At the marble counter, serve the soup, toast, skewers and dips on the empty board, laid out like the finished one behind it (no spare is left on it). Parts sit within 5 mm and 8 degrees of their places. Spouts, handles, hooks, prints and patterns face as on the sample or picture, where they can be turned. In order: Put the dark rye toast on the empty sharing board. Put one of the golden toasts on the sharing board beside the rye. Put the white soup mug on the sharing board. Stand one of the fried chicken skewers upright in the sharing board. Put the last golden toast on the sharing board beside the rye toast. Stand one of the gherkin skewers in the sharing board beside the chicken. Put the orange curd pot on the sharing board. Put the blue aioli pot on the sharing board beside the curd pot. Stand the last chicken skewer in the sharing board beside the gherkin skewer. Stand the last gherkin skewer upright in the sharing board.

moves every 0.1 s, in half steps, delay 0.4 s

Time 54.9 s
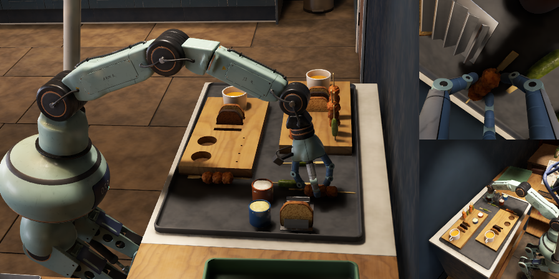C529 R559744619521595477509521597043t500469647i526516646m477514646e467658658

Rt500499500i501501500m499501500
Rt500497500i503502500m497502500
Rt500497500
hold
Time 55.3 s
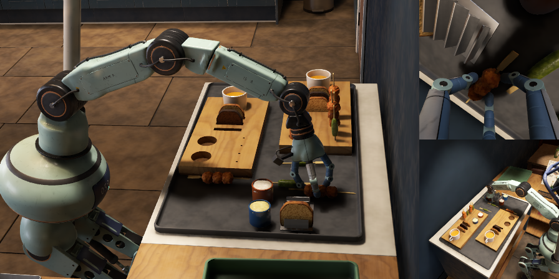C529 R559744619521595477509521597044t500468647i526516646m476514646e467658658

Ri501500500m496502500
hold
hold
hold
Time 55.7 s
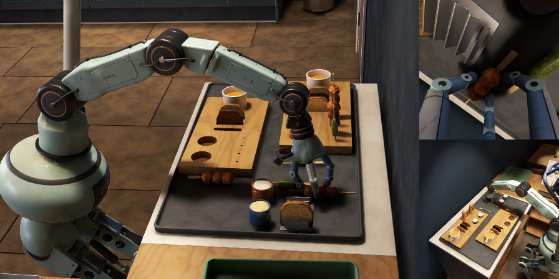C529 R559744619521595477509521597050t500465647i529518646m474516646e467658658

hold
hold
hold
hold
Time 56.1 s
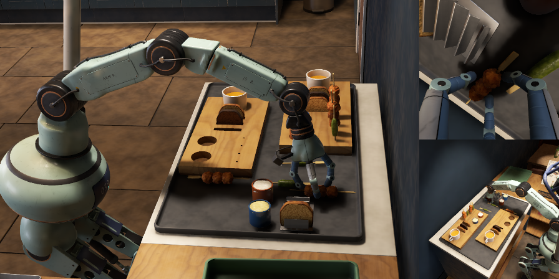C529 R559744619521595477509521597053t500465647i529518646m471517646e467658658

hold
R502500501507502499500
R504500501514504497500
R504500500519504497500i501500500m499500500
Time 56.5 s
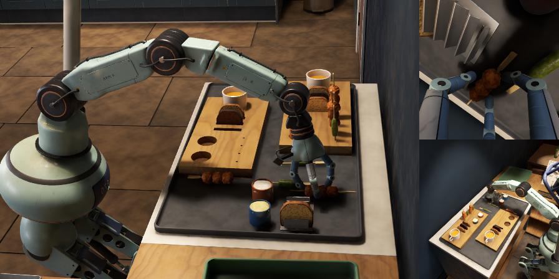C529 R559744619521595477509521597053t500465647i529518646m471517646e467658658

R504500500520504497500
R504500500520504497500
R504500501517504496500
R502500501510502497500
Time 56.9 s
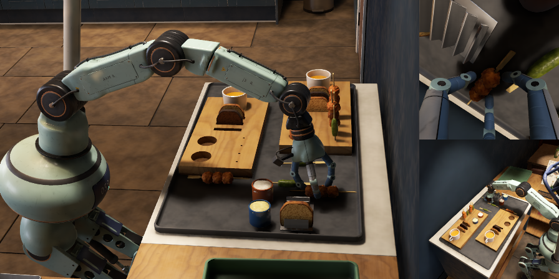C529 R560744619522596483511514598053t500465647i529518646m471517646e467659656

hold
hold
Rt500506499i496498500m503498500
hold
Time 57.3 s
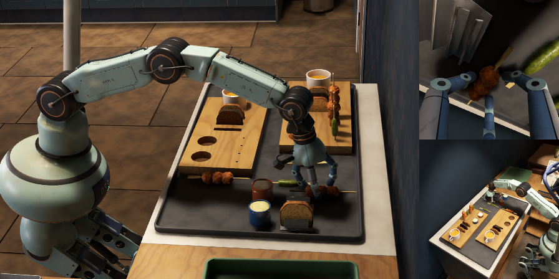C529 R560744619524597496514501599054t500465647i530518646m470517646e467662653

Rt500506499m503498500
Rt500501500i501500500m500500501
Rt500503499i497497499m503498499
Rt500504498i495496498m505497498
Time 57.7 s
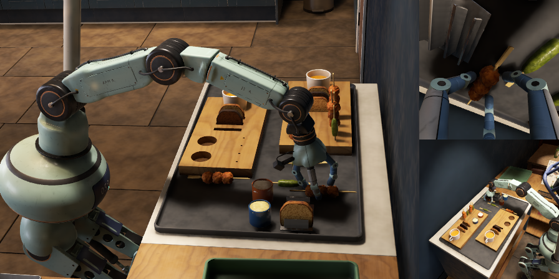C529 R560744619524597496514500599050t500467647i529517646m471517646e467662652

Rt500505498i494495498
Rt500505499
Ri498497500m502497500
hold
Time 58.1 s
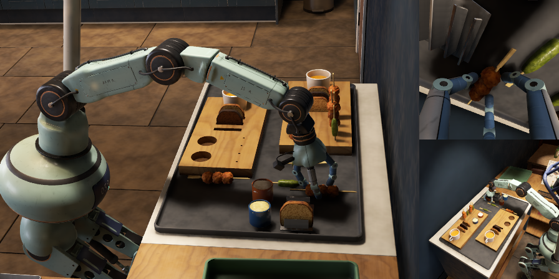C529 R560744619524597496514500599047t500469647i527517646m473516646e467662652

Rm501496500
R500496500
R499474502
R495448507497496503500
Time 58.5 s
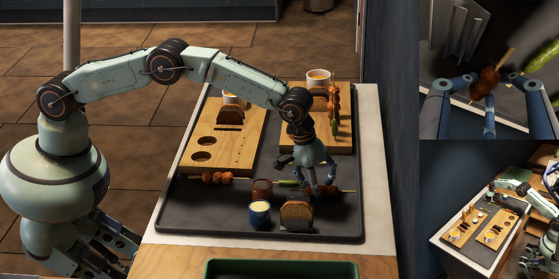C529 R560744619524597496514500599044t500469647i525515646m475516646e467662652

R478440532485484511500i499496499m501496499
R462446558471470519500
R455456568465460523500
R456466566462458526500
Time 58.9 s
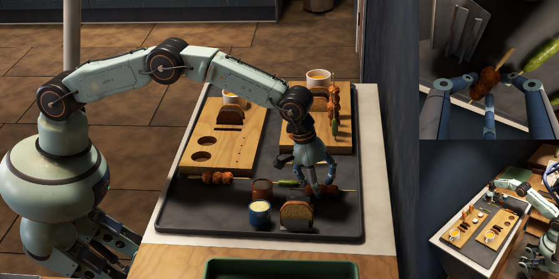C529 R560740619523597496514501599044t500469647i524516646m475516646e466659653

R461476560462458526500
R464480557462460526500i500497499m500496499
R465482555462460526500
R466482553462458526500
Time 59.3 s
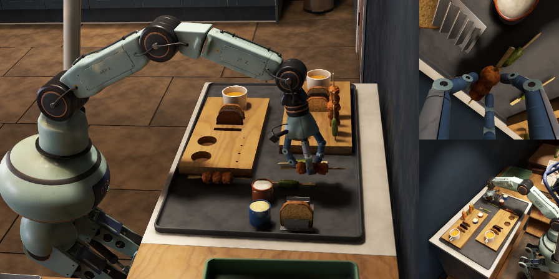C529 R552729631513597479489522597044t500469647i524515646m475515646e462645666

R467484551464460524500
R467486549464460524500
R467486549462458524500
R467486549462460524500
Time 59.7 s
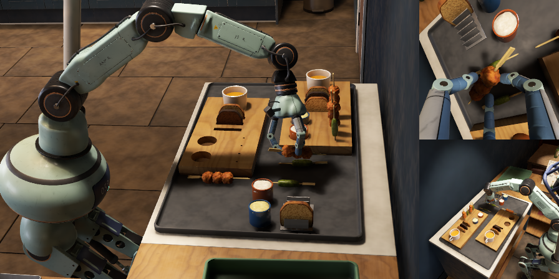C529 R543724644506587451451545575044t500469647i525515646m474515646e458637678

R466484547462460524500
R466486547462460526500
R466486547462460524500i501496500
R465486549462460524500
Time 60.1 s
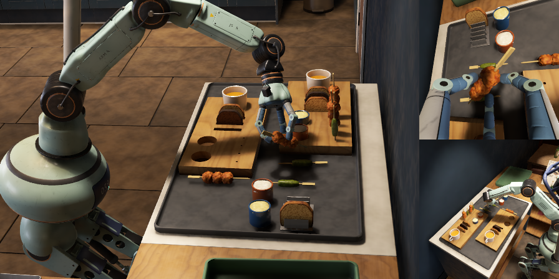C529 R537721653510574433427551545044t500469647i525515645m474515646e454633687

R463484550462460524500
R462484552464460524500
R459486553464462524500
R456484556462462524500
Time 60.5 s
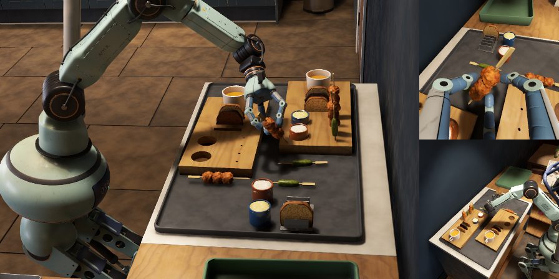C529 R529717663521555419410543505044t500469647i525515646m474515646e450629694

R451484562462462524500
R450490566465464523500
R463508550477476514500
R481522525489488506500
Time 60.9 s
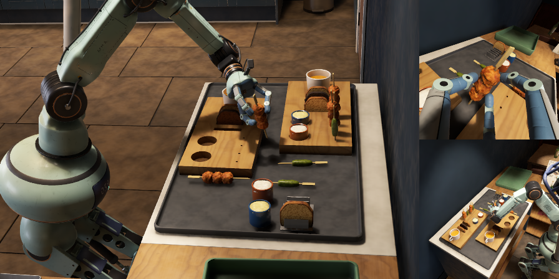C529 R521713675539536415408522468044t500469647i525515646m474515645e444626700

R494520510
R497512503499500502500
R497504501499500502500
hold
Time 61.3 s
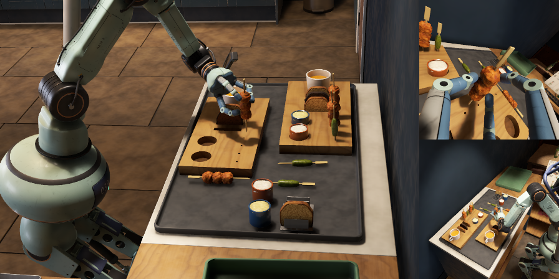C529 R512713687555524420417501444044t500469647i525515646m474515645e442626706

hold
R500504500i501497500m499497500
R499510502t500505498i501498500m499498500
R499514502t500504499m498499501
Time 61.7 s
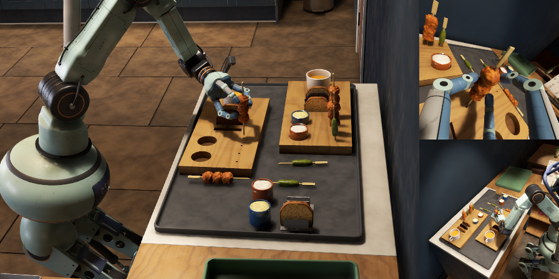C529 R512715688555524420418499443044t500469647i525515646m474515645e443626707

R499514502t500503499i502499500
R500514500
R500514500i502500500
hold
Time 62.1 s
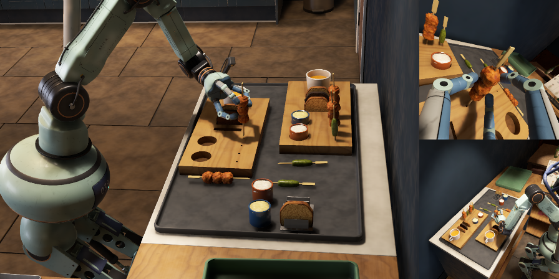C529 R511717688555524420417499444045t500468647i525515646m474515646e444627708

Ri499500500m500499499
Rt500502500m499499500
hold
R500502500
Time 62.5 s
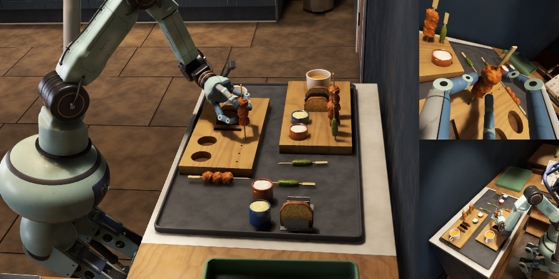C529 R511719688555524420417499444047t500469647i528516646m473516647e445629709

R498506499502500501500i500499500m500499500
R499510497
R497512497501500503500t500501499
R497516497
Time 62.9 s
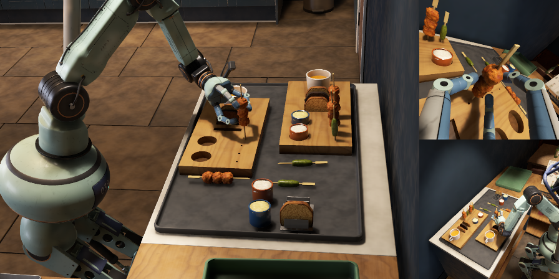C529 R511719688555524420417499444047t500469647i527516646m472516646e445629709

R496514499m501500500
R498512499502500501500
hold
hold
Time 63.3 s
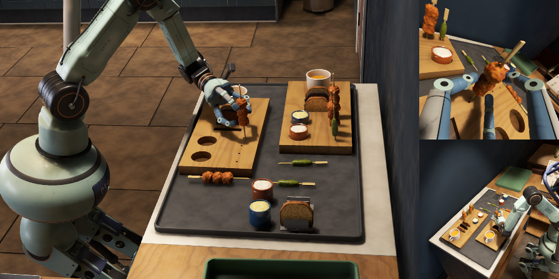C529 R511721688554525420417499444047t500469647i528517646m472515646e446630709

hold
Rt500502500i498498500
Rm501499500
Ri498497499
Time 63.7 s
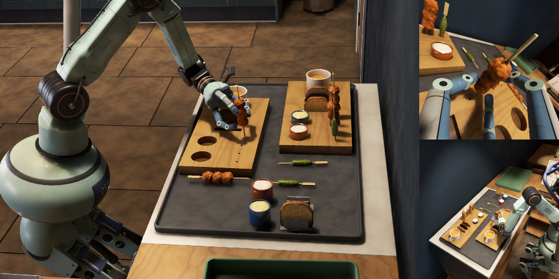C529 R510724688554526420417499444047t500469646i527516647m473515646e447631709

Rt500503499
Rm501500499
hold
Rt500503499i497498499m502499499
R498500499
hold
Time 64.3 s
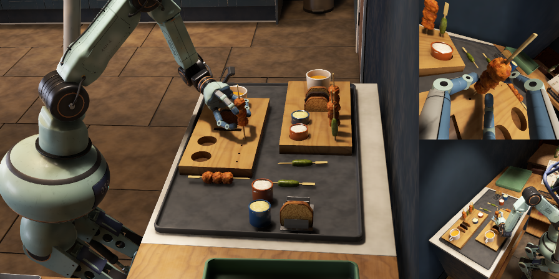C529 R510724687554526420417499444044t500470646i527515646m474515646e447631709

R500500500t500503500
Ri498498500m501499500
Rt500502500m502499500
Rt500502500i498499500
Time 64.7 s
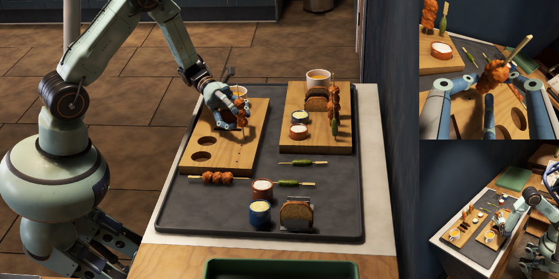C529 R510724687554526420417499444041t500471646i525515645m475514646e447631709

Ri498499500m502499500
Rt500503501i498499501m502499501
Rt500503501m502499501
Rt500503501i498499501m503499501
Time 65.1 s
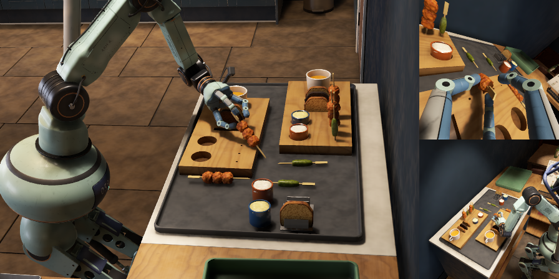C529 R510724687554526420417499444037t500474646i523513645m477513646e447631709

Rt500505500i497498500m504498500
Rt500505500i496498500m504498500
Rt500505500i496498500m504497500
Rt500505500i496498500m504498500
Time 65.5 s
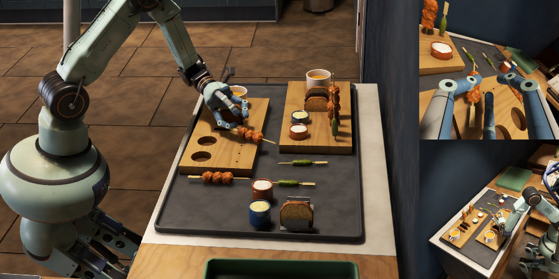C529 R510724687554526420417499444032t500477647i521512646m479512646e447631709

Rt500505500i496498500m504497500
Rt500505500i496498500m504497500
Rt500505500i496498500m504497500
Rt500505500i496498500m504498500
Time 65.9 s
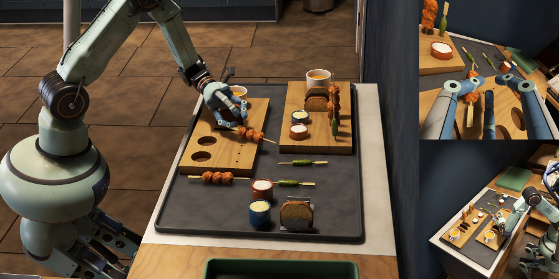C529 R510724687554526420417499444021t500483647i517510646m483510647e447631709

Rt500505500i496498500m505498500
Rt500505500i496498500m505498500
Rt500505500i496497500m505497500
R500498500t500498500i501500500m498501500
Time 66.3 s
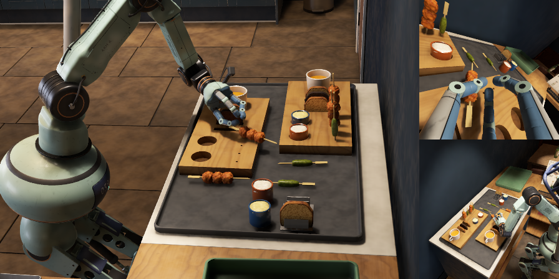C529 R510724687554526420417499444011t500489647i513508646m487507647e447631709

R500480500t500482500i512507500m487507500
R502458501501502498500t500472500i523513500m478512500
R506460502508516490500t500477500i522513500m477513500
R512476503518534481500t500482500
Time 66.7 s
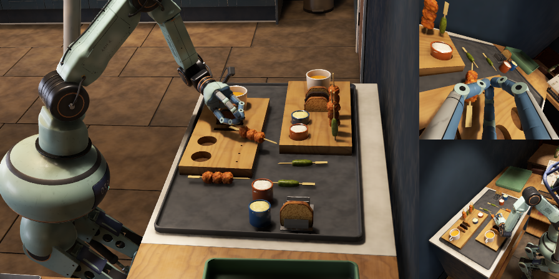C529 R510723687554526420417499444002t500494647i509505647m491505647e447631709

R517488505523544475500t500491499
R517494505522546472500
R516496504524546473500
R516498502523544475500t500499500
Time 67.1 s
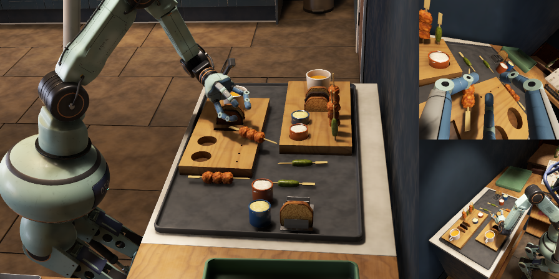C529 R512716688543529414410512459057t500465647i532518647m468518647e444628708

R514498501523546475500
R514500501524546473500
R514500501522544472500
R514500501522546472500
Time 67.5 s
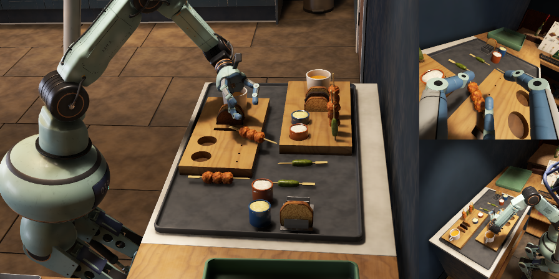C529 R515715688518539410406535497062t500461646i533519647m466520647e449632709

R513500501523544475500
R511502500523544475500
R511500500524544473500
R513500501524546473500
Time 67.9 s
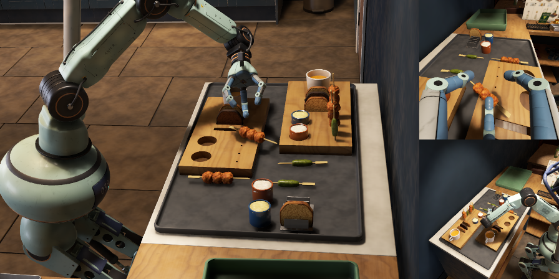C529 R517716689499552414419549531062t500461647i533519647m466520647e453637707

R511502500524546473500
R511502500524544473500
R510500497523544475500
R510502497523546475500
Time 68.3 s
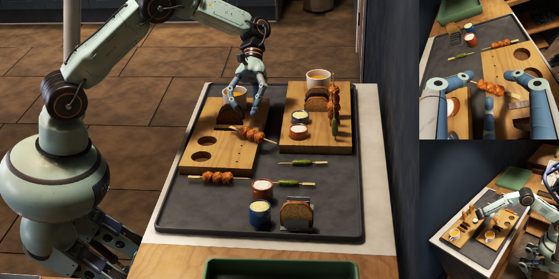C529 R519716689484568429446554564062t500461647i533519647m466520647e456638703

R509504499524544473500
R509504499524546473500
R509502499526544474500
R509504499526544474500
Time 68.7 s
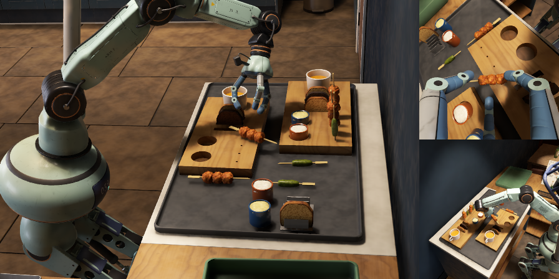C529 R521717690478585452488546588062t500461647i533519647m466520647e456637697

R509506499524546473500
R509508499524546473500
R507508499523544475500
R507510499523542475500
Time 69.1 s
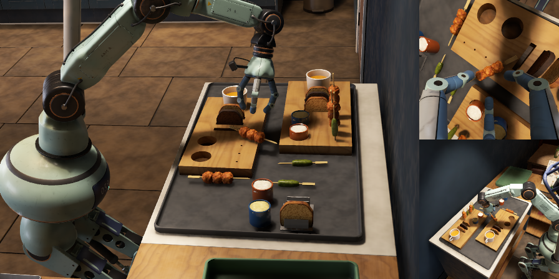C529 R523718690482595473522530593062t500461647i533519647m466520647e453632691

R504520500518532481500
R503528499511518489500
R502522501504508495500
hold
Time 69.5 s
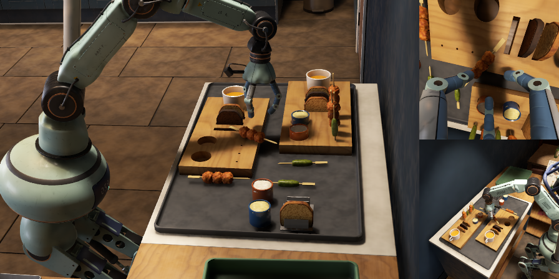C529 R526720691497600495556506583062t500461647i533519647m466520647e447626685

hold
R501508498
R501518498
R501522498498498499500
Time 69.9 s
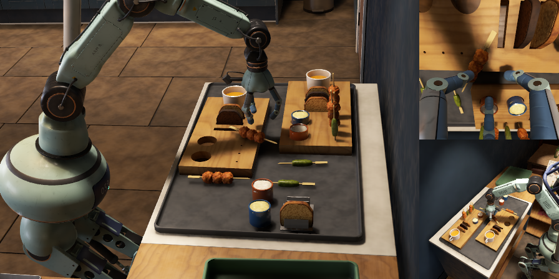C529 R526725691501600500563499577062t500461647i533519647m466520647e447625684

R501522498
R500518500
R499514497
R496508494
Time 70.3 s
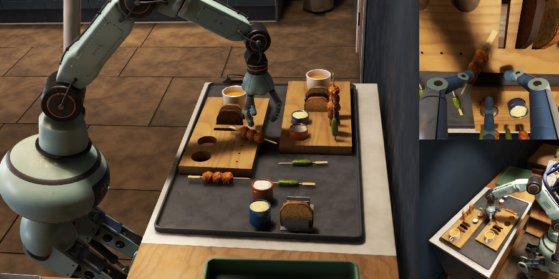C529 R526728691501600499563500578062t500461647i533519647m466520647e448626684

R491506490
R488506487502500501500
R488504487
R488502487
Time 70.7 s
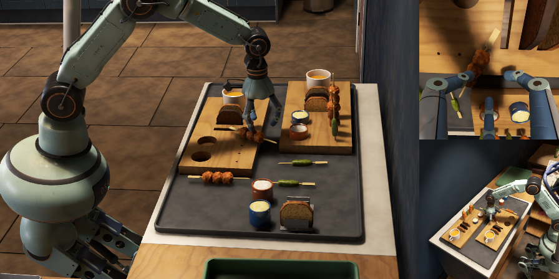C529 R526730690501600499563500578061t500462646i533519647m466520647e448627684

R490500487
R489492489
R488486491
R483488489
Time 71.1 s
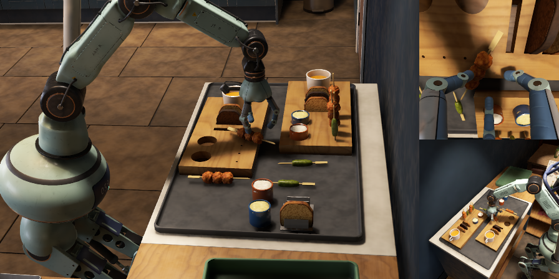C529 R523731687501600499563500578062t500461647i533519647m466520647e447626682

R478496485
R485500490
R495500496
hold
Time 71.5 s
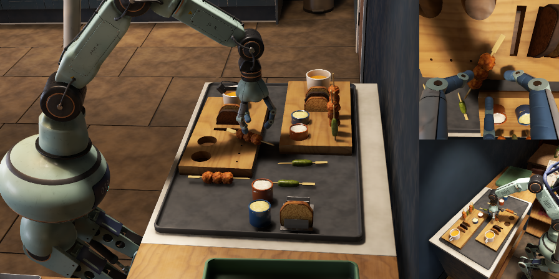C529 R521729685501600499563500578062t500461647i533519647m466520647e444623681

hold
R499508502500502500500
R499518504
R499524502501502498500
